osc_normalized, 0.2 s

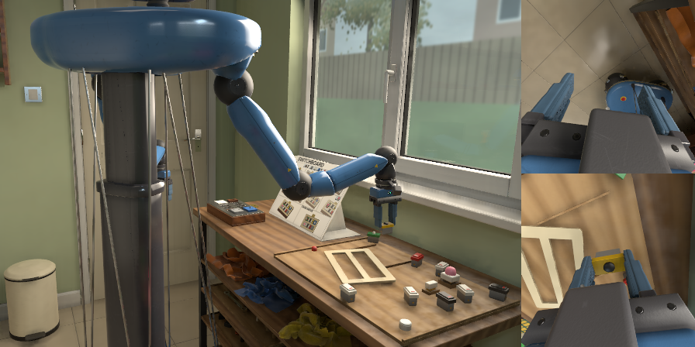R 392 -644 125, 3 -6 -100, 62 -78 7, 44. L 535 350 76, 0 0 -100, 0 -100 0, 94. Base. Camera -1073 -730 548, 92 34 -18, 35 -94 2

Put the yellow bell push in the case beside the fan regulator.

[0.031, 0.283, 0.002, -0.026, -0.044, 0.024, 0.28, 0.000, 0.000, 0.000, 0.000, 0.000, 0.000, -1.00, 0.000, 0.000, 0.000]
